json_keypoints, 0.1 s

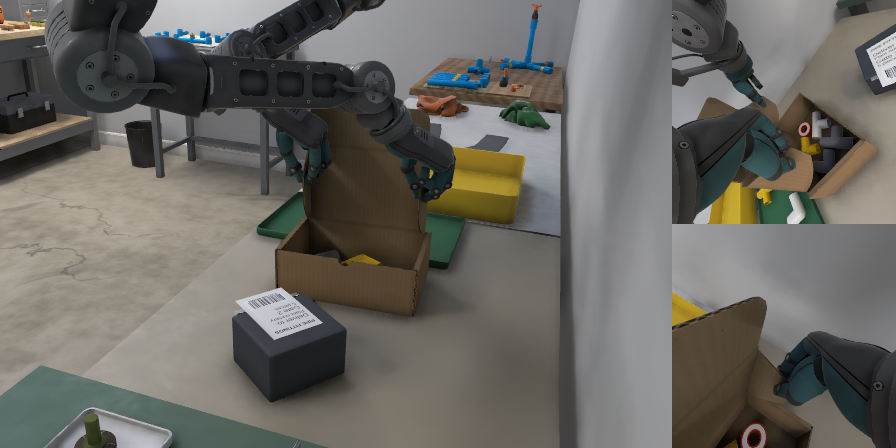R 86 170 987, -15 29 -95, 87 49 1, 0, tips 17 38 124, 25 52 125, 8 49 124, -10 43 56. L -107 105 989, -8 31 -95, -97 -23 1, 0, tips 20 -39 124, 23 -53 125, 6 -49 122, -10 -44 56. Base. Camera 492 -667 1330, -52 75 -40, 81 58 4
{"right": {"points": [103.8, 135.0, 1100.9, 77.3, 165.0, 987.3, 94.7, 174.8, 987.6], "thumb": [16.9, 37.6, 123.8], "index": [24.7, 51.5, 125.5], "middle": [7.7, 48.6, 123.9], "ring": [-10.3, 43.2, 55.7]}, "left": {"points": [-97.6, 68.0, 1102.7, -117.1, 103.0, 989.1, -97.7, 107.5, 988.9], "thumb": [19.6, -39.1, 123.5], "index": [23.2, -52.7, 124.6], "middle": [6.1, -49.0, 121.6], "ring": [-10.0, -43.5, 55.6]}, "base": [0.0, 0.0, 0.000]}

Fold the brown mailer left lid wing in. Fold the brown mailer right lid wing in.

{"right": {"points": [102.7, 134.8, 1100.3, 75.2, 165.0, 987.0, 92.5, 175.0, 987.2], "thumb": [19.6, 66.5, 109.7], "index": [18.7, 34.5, 117.5], "middle": [4.7, 38.6, 117.9], "ring": [-10.3, 42.4, 56.4]}, "left": {"points": [-96.7, 67.7, 1101.0, -116.4, 103.6, 987.8, -96.9, 108.2, 987.6], "thumb": [15.9, -64.5, 111.2], "index": [19.6, -37.1, 116.6], "middle": [5.7, -44.1, 118.7], "ring": [-10.0, -43.2, 55.7]}}
